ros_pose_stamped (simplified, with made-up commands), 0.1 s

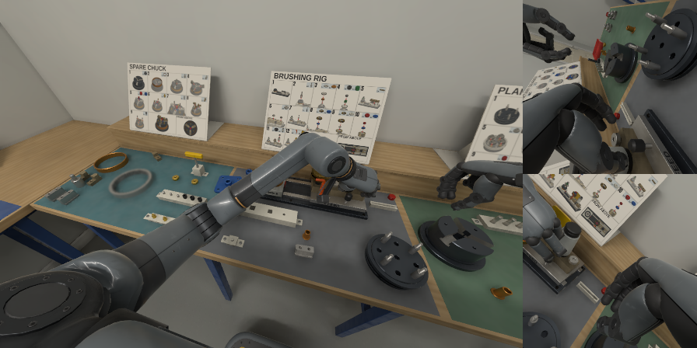R 497 -340 1087, 0 0 -100, 99 17 0, 16, tips 17 31 123, 25 63 124, 6 63 125, -13 40 67. L 560 -159 1002, 53 -9 -84, 2 100 -9, 42, tips 17 -17 124, 26 -76 124, 6 -76 124, -13 -41 67. Base. Head 15 42. Camera 131 21 1400, 72 19 -67, 26 -97 0
right_pose: {position: {x: 0.4975, y: -0.3398, z: 1.0866}, orientation: {x: -0.645, y: -0.764, z: 0.003, w: 0.001}}
right_gripper: {position: 0.0156}
right_thumb: {thumb_x: 0.0166, thumb_y: 0.0310, thumb_z: 0.1234}
right_index: {index_x: 0.0250, index_y: 0.0631, index_z: 0.1242}
right_middle: {middle_x: 0.0056, middle_y: 0.0631, middle_z: 0.1245}
right_ring: {ring_x: -0.0131, ring_y: 0.0401, ring_z: 0.0665}
left_pose: {position: {x: 0.5600, y: -0.1592, z: 1.0020}, orientation: {x: -0.001, y: 0.960, z: -0.045, w: 0.275}}
left_gripper: {position: 0.0424}
left_thumb: {thumb_x: 0.0170, thumb_y: -0.0174, thumb_z: 0.1241}
left_index: {index_x: 0.0262, index_y: -0.0763, index_z: 0.1244}
left_middle: {middle_x: 0.0056, middle_y: -0.0763, middle_z: 0.1242}
left_ring: {ring_x: -0.0131, ring_y: -0.0405, ring_z: 0.0668}
base: {forward: 0.0000, left: 0.0000, turn_left: 0.000}
head: {pan: 0.262, tilt: 0.734}

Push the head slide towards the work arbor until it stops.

right_pose: {position: {x: 0.4979, y: -0.3398, z: 1.0865}, orientation: {x: -0.645, y: -0.764, z: 0.003, w: 0.001}}
right_gripper: {position: 0.0161}
right_thumb: {thumb_x: 0.0167, thumb_y: 0.0302, thumb_z: 0.1239}
right_index: {index_x: 0.0254, index_y: 0.0631, index_z: 0.1242}
right_middle: {middle_x: 0.0056, middle_y: 0.0632, middle_z: 0.1245}
right_ring: {ring_x: -0.0131, ring_y: 0.0400, ring_z: 0.0670}
left_pose: {position: {x: 0.5633, y: -0.1596, z: 0.9919}, orientation: {x: -0.002, y: 0.960, z: -0.045, w: 0.275}}
left_gripper: {position: 0.0428}
left_thumb: {thumb_x: 0.0170, thumb_y: -0.0171, thumb_z: 0.1241}
left_index: {index_x: 0.0263, index_y: -0.0764, index_z: 0.1244}
left_middle: {middle_x: 0.0056, middle_y: -0.0764, middle_z: 0.1242}
left_ring: {ring_x: -0.0131, ring_y: -0.0407, ring_z: 0.0664}
